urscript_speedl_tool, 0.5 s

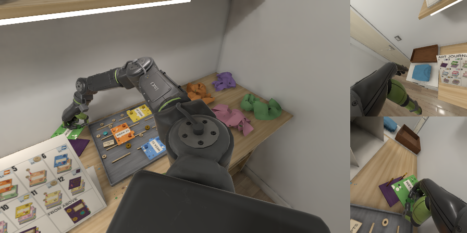R -440 542 470, 0 100 0, -94 0 -34, 5, tips 18 32 107, 18 60 108, 6 45 63, -10 43 56, -22 41 51. L -515 97 -174, 0 100 0, 97 0 -26, 96, tips 15 12 123, 21 -106 124, 4 -106 125, -13 -107 122, -28 -104 102. Base. Head -75 45. Camera 621, 0 70 71, 100 0 0

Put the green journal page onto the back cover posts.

speedl(in_tool([0.017, 0.009, -0.004, -0.04, -0.03, 0.00]), a=5) # right
rq_move(255) # right
set_thumb([0.000, 0.000, 0.000]) # right
set_index([0.000, 0.000, 0.000]) # right
set_middle([0.000, 0.000, 0.000]) # right
set_ring([0.000, 0.000, 0.000]) # right
set_little([0.000, 0.000, 0.000]) # right
speedl(in_tool([0.000, 0.000, 0.000, 0.00, 0.00, 0.00]), a=5) # left
rq_move(0) # left
set_thumb([0.000, 0.000, 0.000]) # left
set_index([0.000, 0.000, 0.000]) # left
set_middle([0.000, 0.000, 0.000]) # left
set_ring([0.000, 0.000, 0.000]) # left
set_little([0.000, 0.000, 0.000]) # left
set_base([0.000, 0.000, 0.000])
set_head([0.00, 0.00])
